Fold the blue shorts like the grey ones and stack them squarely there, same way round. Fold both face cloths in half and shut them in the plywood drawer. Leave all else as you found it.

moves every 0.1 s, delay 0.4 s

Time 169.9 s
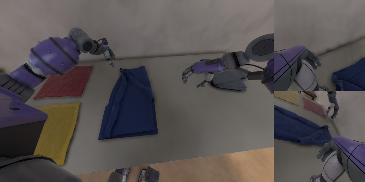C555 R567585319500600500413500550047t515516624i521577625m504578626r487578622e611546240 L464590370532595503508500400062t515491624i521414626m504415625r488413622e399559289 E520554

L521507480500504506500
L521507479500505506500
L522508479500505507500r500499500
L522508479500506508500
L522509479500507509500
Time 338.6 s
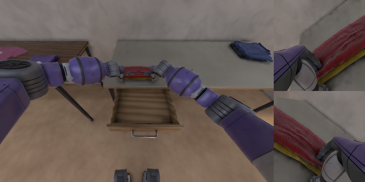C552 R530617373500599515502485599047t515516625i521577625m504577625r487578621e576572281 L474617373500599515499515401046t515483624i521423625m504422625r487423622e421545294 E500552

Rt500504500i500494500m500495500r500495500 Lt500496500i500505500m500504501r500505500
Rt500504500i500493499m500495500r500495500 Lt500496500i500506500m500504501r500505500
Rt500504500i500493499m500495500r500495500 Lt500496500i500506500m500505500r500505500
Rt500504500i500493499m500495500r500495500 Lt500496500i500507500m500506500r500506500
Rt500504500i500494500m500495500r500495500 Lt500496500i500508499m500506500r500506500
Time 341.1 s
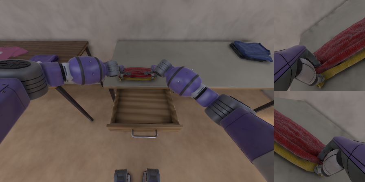C552 R530616373500599515502485599007t516541625i521562626m504563626r487555622e576571282 L474616373500599515498515401010t515461625i521435626m504436625r487448623e421545294 E500552

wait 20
R502506501 L499506500
R502506501500500500500 L499506501500500500500
R501506502m501486494 L500506502
R501506503501501500500 L499506502501500500500
R501506504 L499506503
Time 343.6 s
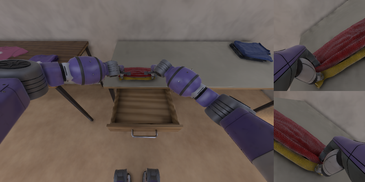C552 R530616373500599515501485599006t514542624i518561625m504563626r487555622e576571282 L474616373500599515498515401005t515455623i520435625m504435625r487441622e421545294 E500552

R501506503501500500500 L499506503501500500500
R502506503 L499506503
R502506503501500500500e501499501 L499506503501500501500
R502506504 L499506504
R502506504501500500500 L499506504501499500500
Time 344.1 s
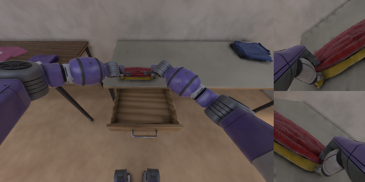C552 R530616374500599517502483599006t514542624i518561625m504563625r487555622e575572282 L474616374500598517498517402004t515455623i520435625m504435625r487440622e421546294 E500552

R501506503
R501506503501501499500 L498506503501500500500
R501506503 L498506504501500500500
R501506503501500500500
R501506504 L499506503501500500500
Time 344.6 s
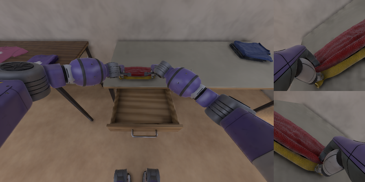C552 R530616375500598520501480598006t514542624i518562625m504563625r487555622e576572282 L475616375500598521498521402004t515455623i520435625m504435625r487440622e422547294 E500552

R501506504501500500500 L499506503
R501506503 L498506504501500500500
R502506503501500500500
L499506502
hold
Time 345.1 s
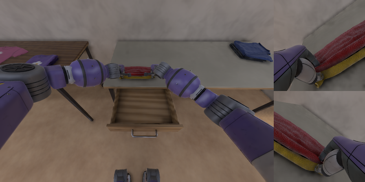C552 R530616377500597523502477597005t514542624i518562625m504563626r487555622e575572282 L475617376500597523498523403004t515455623i520435625m504435625r487440622e422548294 E500552

R501506501
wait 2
R501502501 L499502502
R501498502 L499497502e500494502
R501494502 L499494502e499492502
R501491502 L499491501
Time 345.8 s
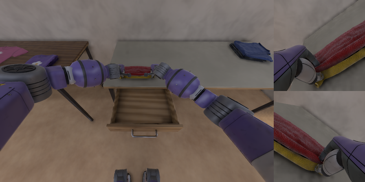C552 R530617377500597525501475597005t514542624i518562625m504563626r487555622e575572282 L475617377501597525498525403004t515454623i520435625m504435625r487440622e422548294 E500552

R501488502 L499489501
R501487502 L499487501r500501500
R501487501 L500487502
R500487501 L500487502
R500488501 L500488501
